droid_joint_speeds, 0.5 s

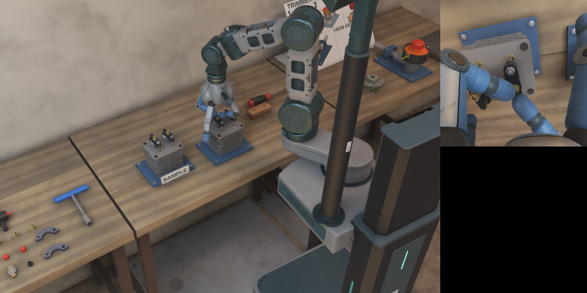R joints -29 -6 -4 127 -1 57 -3, 428 245 953, -1 0 -100, 78 63 -1, 3, tips 0 -11 127, 101 0 154, 0 11 128, -97 0 156. Torso joints 568. Base. Camera -764 876 2018, 66 -35 -66, -49 -87 -2

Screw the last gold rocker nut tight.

[-0.31, 0.50, 0.01, 0.00, 0.00, -0.01, 1.90, 1.00, 0.000, 0.000, 0.000, -0.007, 0.000, 0.002, 0.000, 0.000, 0.000, 0.000, 0.000, 0.000, 0.000, 0.000, 0.000, 0.000]
